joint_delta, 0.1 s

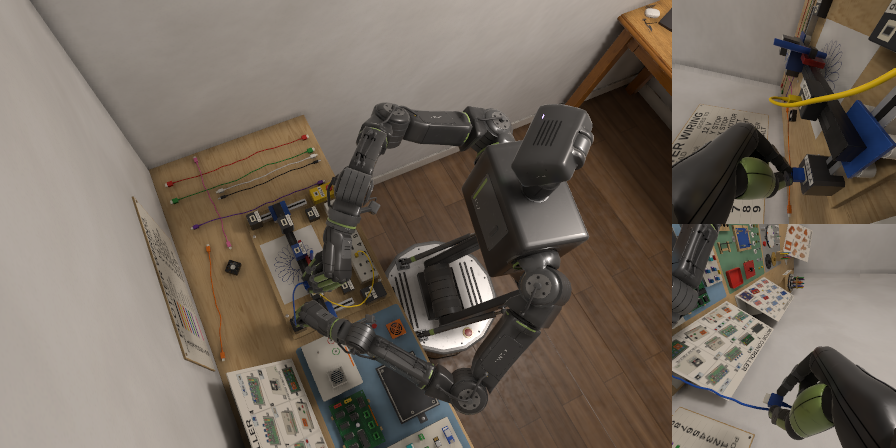R joints 109 2 -69 59 93 -59 -60, 587 147 486, 75 20 -64, -25 97 0, 6, tips 16 31 124, 16 59 126, 7 45 64, -10 43 57, -21 41 52. L joints 48 39 -55 89 53 -32 -37, 628 144 84, 65 5 -76, -33 92 -23, 0, tips 12 -45 124, 16 -54 126, 6 -46 63, -10 -43 56, -23 -42 51. Torso joints 464. Base. Camera 610 400 1424, -10 -37 -92, -98 18 3

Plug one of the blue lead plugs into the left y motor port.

R500501500502500500501494t501508498i501492497m500500500r500500500l500500500 L502498499499500495501503t503515500i499491499m500501507r500502508l502503506 B500500500
